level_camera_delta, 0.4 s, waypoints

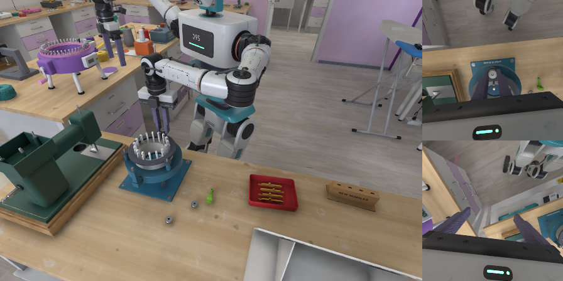R -447 382 1062, 0 100 0, 66 0 -75, 128. L -181 523 695, 0 100 0, 97 0 -24, 22. Base. Camera 685, 1 64 77, 100 -2 0

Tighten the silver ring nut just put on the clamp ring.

R500500500 L500500500500542500478 B500500500
